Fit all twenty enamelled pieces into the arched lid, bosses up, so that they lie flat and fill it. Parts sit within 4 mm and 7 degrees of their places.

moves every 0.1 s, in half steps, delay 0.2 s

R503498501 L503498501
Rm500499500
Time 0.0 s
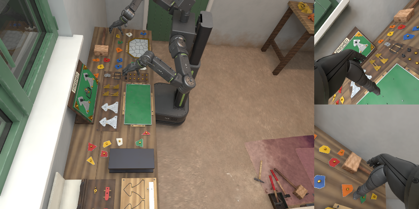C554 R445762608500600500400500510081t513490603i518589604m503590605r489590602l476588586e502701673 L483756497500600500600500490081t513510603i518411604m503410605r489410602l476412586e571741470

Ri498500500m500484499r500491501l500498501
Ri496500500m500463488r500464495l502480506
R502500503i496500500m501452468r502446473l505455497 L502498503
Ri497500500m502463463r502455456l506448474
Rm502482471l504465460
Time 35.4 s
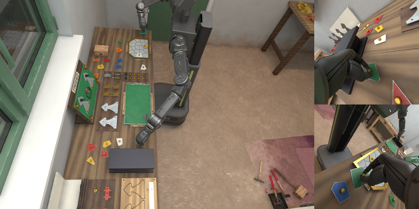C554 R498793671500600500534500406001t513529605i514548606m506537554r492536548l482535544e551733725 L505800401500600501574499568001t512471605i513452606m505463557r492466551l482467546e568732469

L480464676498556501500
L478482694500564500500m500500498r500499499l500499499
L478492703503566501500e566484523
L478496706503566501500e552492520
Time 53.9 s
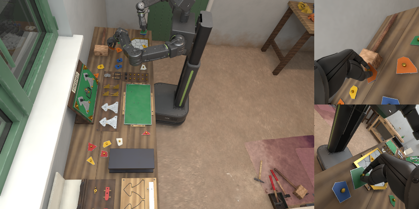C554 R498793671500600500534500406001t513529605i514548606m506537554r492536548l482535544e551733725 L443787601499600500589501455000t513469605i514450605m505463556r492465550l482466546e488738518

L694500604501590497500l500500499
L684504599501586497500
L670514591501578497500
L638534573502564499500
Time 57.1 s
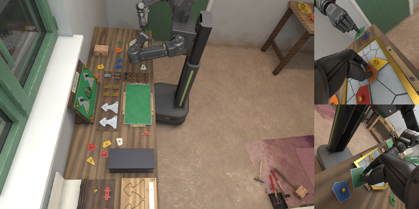C554 R498793671500600500534500406001t514529605i514548606m506537554r492536548l482535544e551733725 L495805629499600499523500403003t513471605i513449606m505463557r491465550l482467546e485749533

L501486497t500504500i500496500
L496472498500496500500t500504500i499498500m500500502r500500502l500500501
L476460491500482500500m500499503l500501502
L447456486502462499500m500499503r500500503
L402466473502432499500m500500502l501501502
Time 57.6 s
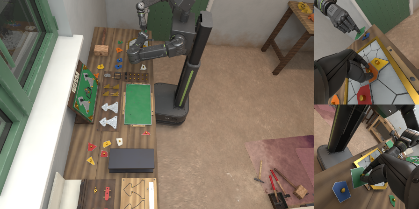C554 R498793671500600500534500406001t514529605i514548606m506537554r492536548l482535544e551733725 L494801628499600500526500403009t513476605i513445606m505463558r491465552l482467547e485747533

L362478462502406499500m500500502e503498482
L334490454500386500500r500500501l500500501e502506499
L320496450500378500500m500500502r500500501l500500501e498502515
L327502451498382501500e491482531
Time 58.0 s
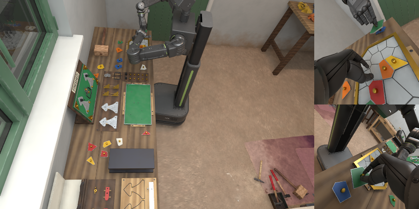C554 R498793671500600500534500406001t514529605i514548606m506537554r492536548l482535544e551733725 L480797625501600500556500417010t513476605i513445606m505463560r491465554l482468548e485746530

L345506456499392503500l500500501e485458544
L384524467499420503500r500501501e486458546
L424542479500446504500e490472541
L461552486e495496531
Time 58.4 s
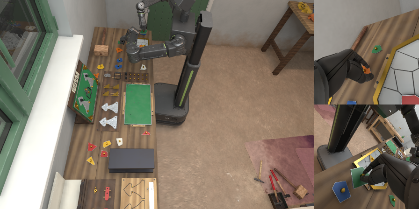C554 R498793671500600500534500406001t514529605i514548606m506537554r492536548l482535544e551733725 L454798618502600500594499465010t513476605i513445606m505463562r491465554l482468549e484742536

L483552492499486503500
L495536496
hold
hold
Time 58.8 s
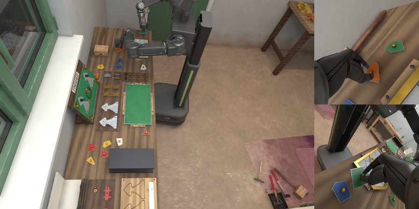C554 R498793671500600500534500406001t514529605i514548606m506537554r492536548l482535544e551733725 L447805616500600500598500481010t513476605i513445606m505463562r491466555l482468550e483742539

hold
hold
Lt500497500i500504500
L501500497t500495500i501506500
Lt500495500i501506500
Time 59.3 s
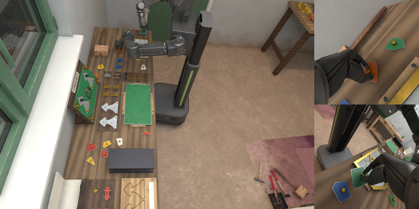C554 R498793671500600500534500406001t514529605i514548606m506537554r492536548l482535544e551733725 L446807616500600500598500482009t513476605i513446606m505463562r491466555l482468550e483743540

Lt500495500i501506500
Lt500495500i501506500
Lt500498499i500503499
Lt500493498i501507497m500501499r500500499l501499499
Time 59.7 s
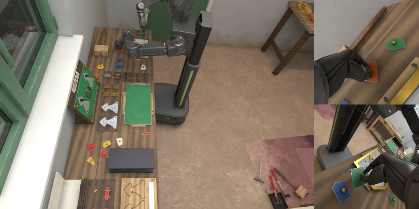C554 R498793671500600500534500406001t514529605i514548606m506537554r492536548l482535544e551733725 L446807616500600500598500482002t513472605i513451606m505463562r491466555l482468550e483743539

Lt501492497i501508496m500500497r500500497l501499498
L501496497t501490497i502509497
L501480497m500500497l501500498
L503462498500504500500i501509498m500500497r500500498l500500498
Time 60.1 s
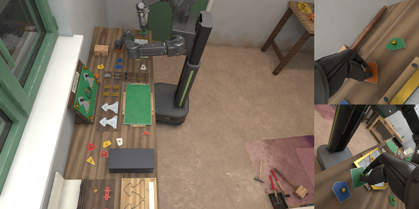C554 R498793671500600500534500406001t514529605i514548606m506537554r492536548l482535544e551733725 L446807616500600500598500482001t513471605i513452605m505463560r491466554l482467548e483743539

L509444504500518500500r500500498
L520438509500538500500t501494499i500507498m500500497r500500498l500500498
L530450519500566500500t501495499i501506498m500500499r500499498l500499499e501464467
Re497496499 L543468528500592500500r500499499e502468468
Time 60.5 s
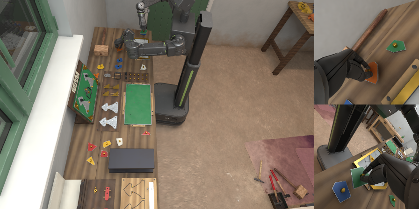C554 R498793671500600500534500406001t514529605i514548606m506537554r492536548l482535544e551733725 L447802616500600500597500478001t513471605i513452606m505463557r491466551l482467546e483740537

L551486534500612500500t501493498m500500501e502472473
L558494537502624499500e501474483
Re498496501 L559498539503628501500
L557496540504630500500t501492498i501507498e500498507
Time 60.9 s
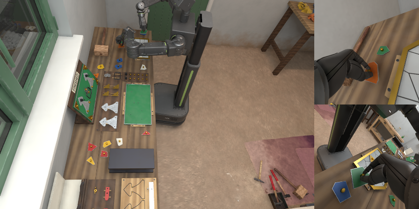C554 R498793671500600500534500406001t514529605i514548606m506537554r492536548l482535544e551733725 L454797622500600498571499429001t513471605i514452606m506463557r492465550l482466545e483735533

L555494541504630500500i501508497m500500499
L558496542504630500500t501491497i501509497r500499499l500500499
Rt500509497 L559498544504632500500m500500498
L559498544504630500500r500499498
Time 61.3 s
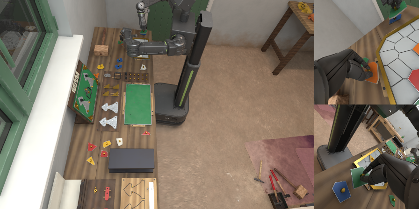C554 R498793671500600500534500406001t514529605i514548606m506537554r492536548l482535544e551731725 L463797628500600498510498400001t513471605i514452606m506463556r492465550l482466545e483736536

L556498538503622498500
L550500533503608498500
L538508524503580498500
L525518515503552498500
